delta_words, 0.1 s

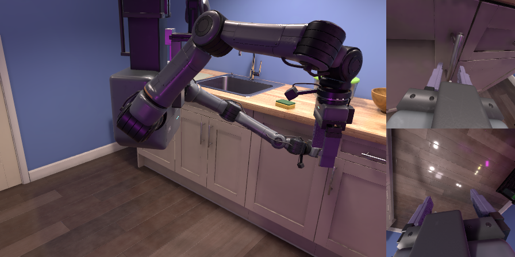R 310 311 653, 0 100 0, -18 0 -98, 94. L 671 685 1436, 82 35 46, 49 0 -87, 38. Base. Camera 1433, 1 37 93, 100 -2 0

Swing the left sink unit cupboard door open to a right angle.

R right 0 L right 12 down 4 away 6 tipaway 0 B500500500
